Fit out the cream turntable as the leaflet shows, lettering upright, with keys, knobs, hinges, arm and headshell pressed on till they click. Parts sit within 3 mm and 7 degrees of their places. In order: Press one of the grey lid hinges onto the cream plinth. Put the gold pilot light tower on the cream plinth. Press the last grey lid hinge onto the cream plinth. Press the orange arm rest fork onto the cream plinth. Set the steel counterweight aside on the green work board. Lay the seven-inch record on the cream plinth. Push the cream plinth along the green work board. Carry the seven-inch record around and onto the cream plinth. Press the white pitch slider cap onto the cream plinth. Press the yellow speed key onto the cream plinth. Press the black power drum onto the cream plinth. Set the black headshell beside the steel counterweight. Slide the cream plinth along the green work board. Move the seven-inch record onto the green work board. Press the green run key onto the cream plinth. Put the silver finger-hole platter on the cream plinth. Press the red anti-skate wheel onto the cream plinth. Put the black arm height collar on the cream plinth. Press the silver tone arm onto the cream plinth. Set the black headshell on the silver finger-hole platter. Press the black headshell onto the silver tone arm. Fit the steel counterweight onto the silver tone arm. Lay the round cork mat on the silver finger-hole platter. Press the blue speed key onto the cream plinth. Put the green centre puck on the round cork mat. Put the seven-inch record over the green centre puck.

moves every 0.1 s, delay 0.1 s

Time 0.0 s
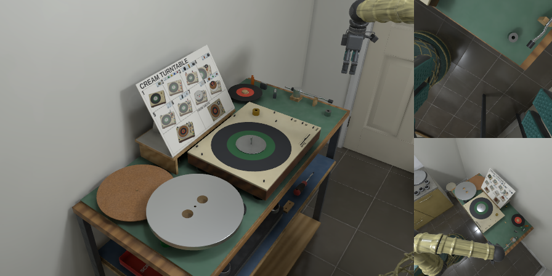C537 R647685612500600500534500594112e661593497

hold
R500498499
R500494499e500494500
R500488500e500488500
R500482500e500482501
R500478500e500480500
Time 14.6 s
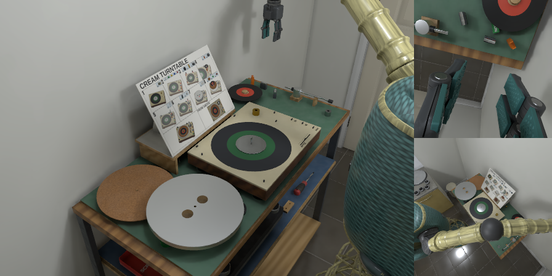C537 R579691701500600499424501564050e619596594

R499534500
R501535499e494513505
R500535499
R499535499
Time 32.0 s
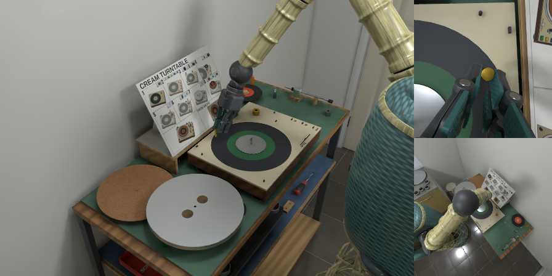C537 R512722555468593480446499584014e600570557

R475508466
R484505477
R491502488
hold
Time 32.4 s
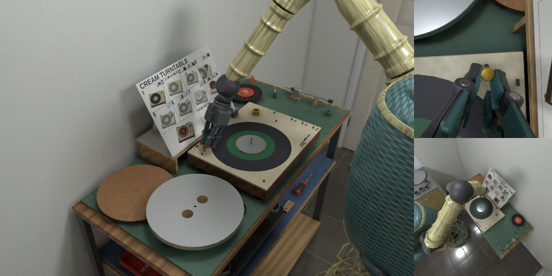C537 R501726540469593480445499584014e589573547

hold
hold
hold
R499501501499500501500
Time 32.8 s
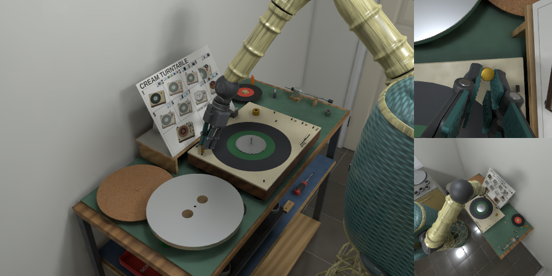C537 R500726539468593480446499584014e588574547

R497502503498500502500
R498503503498500502500
R499503501
R500504499
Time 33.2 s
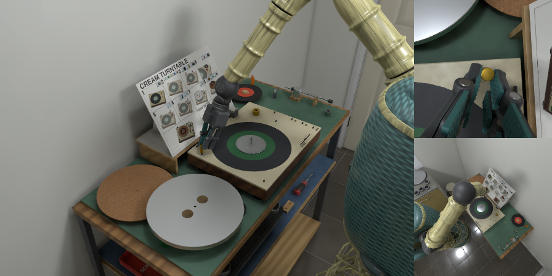C537 R499727540467592478446500584014e589576551

R500506498
R500507499
R500508500
R500510500
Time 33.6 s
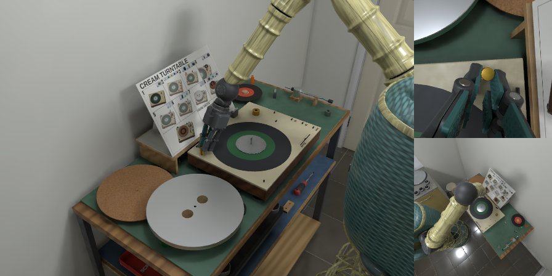C537 R499729540466592478446500584014e588578553

R500511500
R500511500
hold
hold
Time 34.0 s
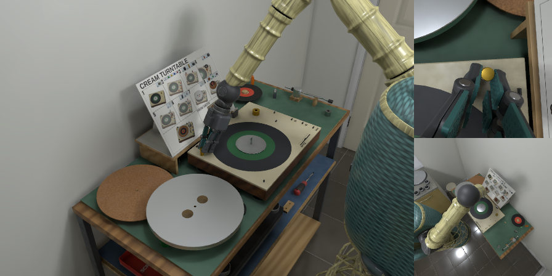C537 R500730540464591477445499584014e589579556

R500506500
R500502500501500498510
R500502500501500498500
hold
